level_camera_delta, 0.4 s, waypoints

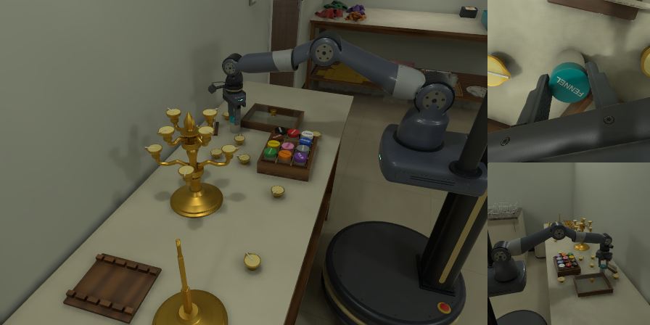R -39 674 1282, -1 100 0, -47 0 88, 41. Base. Camera 729, 0 57 82, 100 0 0

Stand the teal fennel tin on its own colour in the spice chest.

R511446490500500500491 B500500500
